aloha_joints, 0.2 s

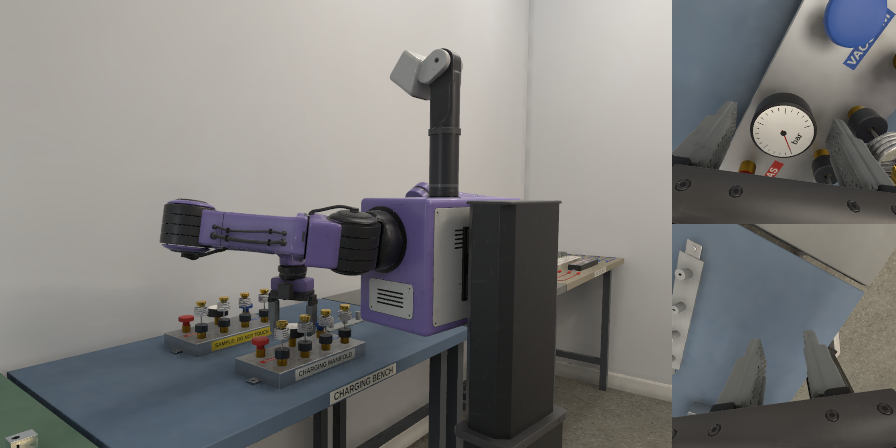R joints 135 88 58 128 57 123 45, 378 -344 181, 0 0 -100, -73 -68 0, 38. L joints 100 51 75 128 -61 -96 -139, 381 140 78, 0 0 -100, -90 -43 0, 88. Torso joints 751. Base. Camera -563 855 405, 74 -67 -6, -67 -74 0
[1.738, 0.885, 1.307, 2.230, -1.059, -1.682, -2.426, 0.93, 2.358, 1.529, 1.009, 2.226, 0.990, 2.149, 0.779, 0.41, 0.751, 0.000, 0.000, 0.000]

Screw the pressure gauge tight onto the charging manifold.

[1.832, 0.903, 1.353, 2.237, -0.904, -1.766, -2.388, 0.93, 2.361, 1.528, 1.011, 2.226, 0.990, 2.155, 0.776, 0.41, 0.750, 0.000, 0.000, 0.000]
